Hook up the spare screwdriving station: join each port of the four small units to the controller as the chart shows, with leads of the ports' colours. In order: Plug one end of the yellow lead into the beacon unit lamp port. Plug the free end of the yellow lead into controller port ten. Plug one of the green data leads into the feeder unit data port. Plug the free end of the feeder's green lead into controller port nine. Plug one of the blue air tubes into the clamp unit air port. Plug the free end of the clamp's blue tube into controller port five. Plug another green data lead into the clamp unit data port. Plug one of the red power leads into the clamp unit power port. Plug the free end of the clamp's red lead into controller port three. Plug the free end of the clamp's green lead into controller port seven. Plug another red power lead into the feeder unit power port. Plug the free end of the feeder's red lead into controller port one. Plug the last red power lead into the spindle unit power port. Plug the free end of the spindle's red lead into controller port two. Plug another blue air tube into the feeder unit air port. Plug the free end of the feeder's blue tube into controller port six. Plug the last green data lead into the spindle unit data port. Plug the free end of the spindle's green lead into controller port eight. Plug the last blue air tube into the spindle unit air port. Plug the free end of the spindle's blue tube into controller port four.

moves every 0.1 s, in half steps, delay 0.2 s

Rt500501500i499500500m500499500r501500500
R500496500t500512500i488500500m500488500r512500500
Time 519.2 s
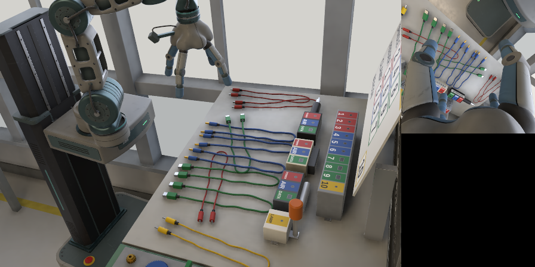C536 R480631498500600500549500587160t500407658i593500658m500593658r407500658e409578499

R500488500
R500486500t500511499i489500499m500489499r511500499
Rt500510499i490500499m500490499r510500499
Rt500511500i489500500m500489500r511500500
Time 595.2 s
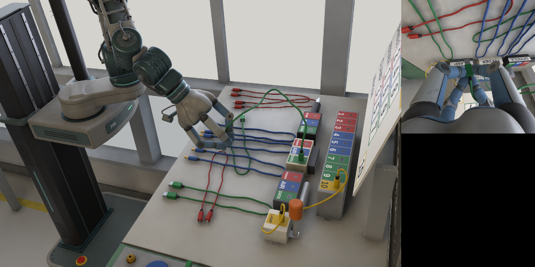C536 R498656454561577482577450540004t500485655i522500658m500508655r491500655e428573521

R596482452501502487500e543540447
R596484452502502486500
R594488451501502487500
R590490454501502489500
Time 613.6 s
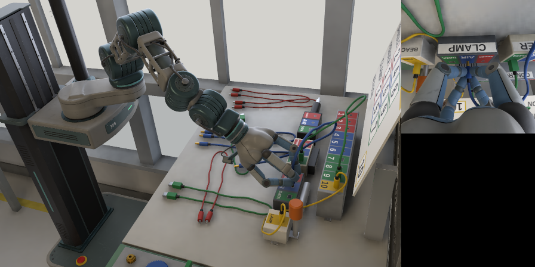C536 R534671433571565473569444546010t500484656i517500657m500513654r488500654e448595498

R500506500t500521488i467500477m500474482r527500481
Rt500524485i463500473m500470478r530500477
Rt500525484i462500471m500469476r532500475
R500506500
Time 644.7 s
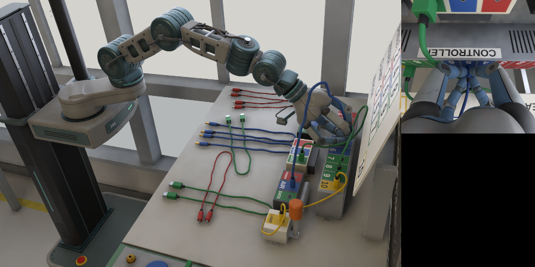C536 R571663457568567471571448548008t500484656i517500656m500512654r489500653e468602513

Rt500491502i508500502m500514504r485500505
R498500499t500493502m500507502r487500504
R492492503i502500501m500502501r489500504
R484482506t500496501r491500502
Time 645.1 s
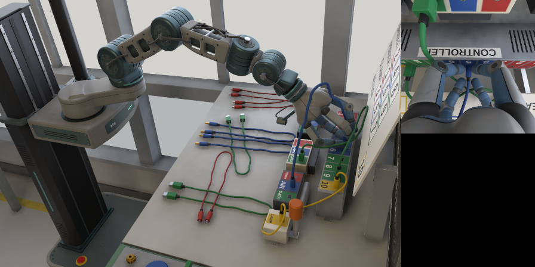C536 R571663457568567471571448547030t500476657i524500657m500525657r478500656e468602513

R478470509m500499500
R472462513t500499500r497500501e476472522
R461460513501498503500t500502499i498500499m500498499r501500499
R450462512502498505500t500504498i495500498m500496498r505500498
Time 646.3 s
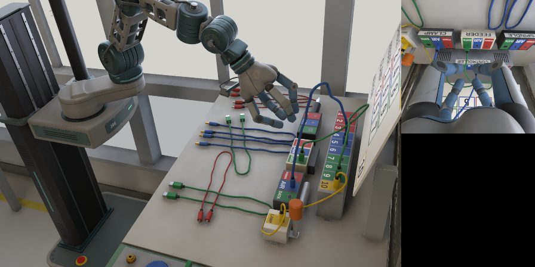C536 R531647462554581477580460546033t500474658i526500657m500526657r474500657e446580524

R394532481504500529500
R394534481504500529500e483498499
R395534479504500529500e486502498
R396536482504500529500
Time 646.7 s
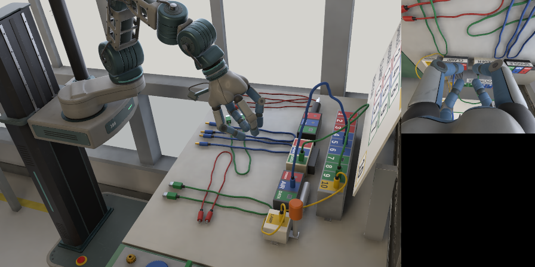C536 R508652459538590479586475545033t500474658i526500657m500526657r474500657e439576525

R397536480504500529500
R397538480505500527500
R403544481508500526500
R413552483511500523500
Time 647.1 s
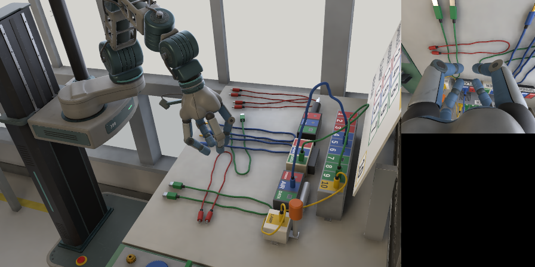C536 R486660455520596482589490544033t500474658i526500657m500526657r474500657e436576525

R429564486517500521500
R443568489519500516500
R459560494517500510500
R472544498512500508500
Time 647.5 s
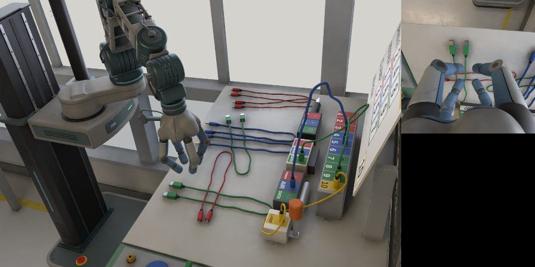C536 R468672452505600492590499544033t500474658i526500657m500526657r474500657e435577518

R487524500506500505500
R496508498
hold
hold
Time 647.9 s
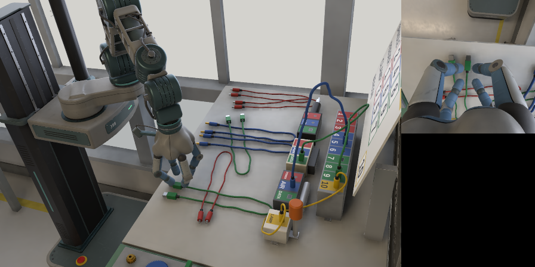C536 R463680452500600500590500544033t500474658i526500657m500526657r474500657e436581510

R500508500500504500500t500506500i495500500m500496500r504500500
R501518498500508500500
R502522496500510500500i495500500m500495500r505500500
R502520496500508500500t500502499i498500499m500499499r501500499
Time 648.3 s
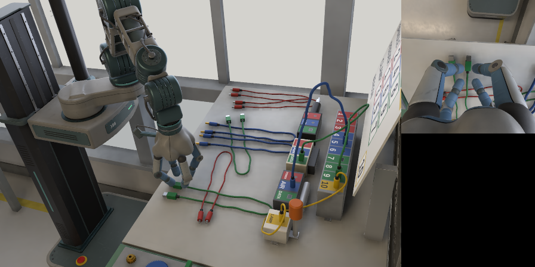C536 R463681452500600500591500543029t500477658i524500658m500524657r475500657e436581510

R501514498t500504498i495500498m500495498r505500498
R500512500500502500500t500501500i499500500m500498500r502500500
R500510500t500499501m500499501
R497510501t500499501m500502501r498500501
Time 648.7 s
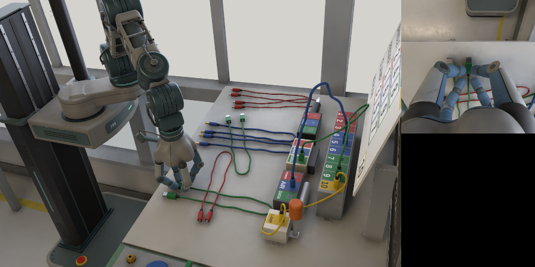C536 R463685451500600500592500538020t500481656i519500656m500520656r479500656e437583508

R481510509t500501499i497500499m500498499r502500499
R461508517t500502499i498500499
R444508525500500500500
R439508526
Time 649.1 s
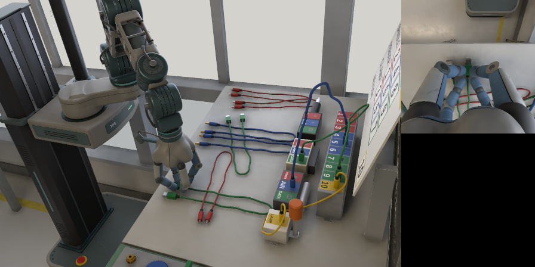C536 R461686452500600500592500538020t500481657i517500656m500520657r480500657e437583508

R445506523e475492524
R456506519501500498500
R470508512499500493500
R483510508495500487500
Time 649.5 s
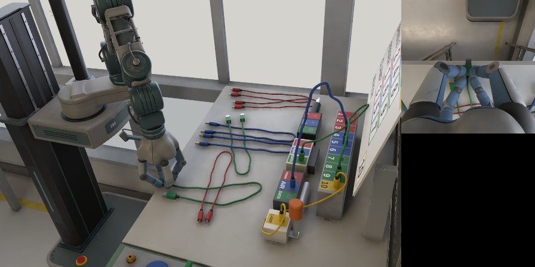C536 R450686456501600499592500538018t500481657i517500655m500518656r482500656e432580513

R491508505491500481500
R491508505489500473500i498500500
R491508505489500468500
R494508504488500465500i497500499
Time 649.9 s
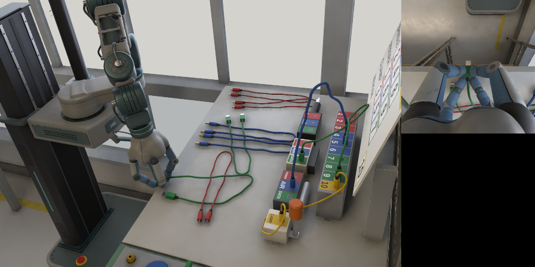C536 R447687458512599495592491538018t500481657i519500656m500518656r482500656e427578516

R496508503486498465500
R496508503485498466500
R499506502487500467500
R499506502489500468500
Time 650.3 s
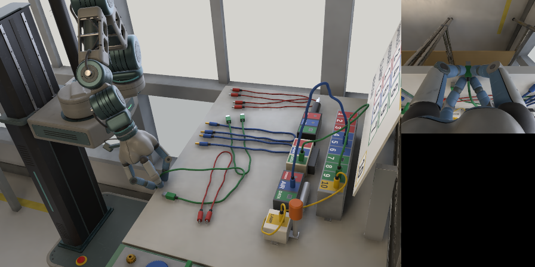C536 R445688458535592485587473541018t500480657i520500657m500518656r482500656e418576517

R500504500490500475500
R501504498492500483500
R503502499496500489500
Rt500502499i495501498
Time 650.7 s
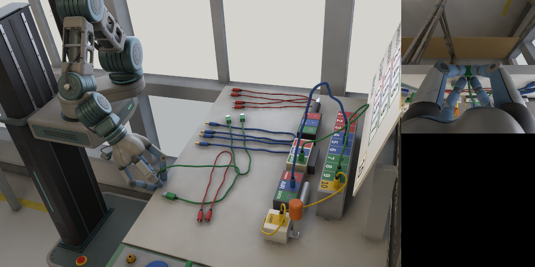C536 R445689459552583478581461543019t500480657i521500657m500518656r482500656e411578514

Ri495501498
Ri494501498
Ri495501498
R503498499t500508496i484502492m500491495r509500495
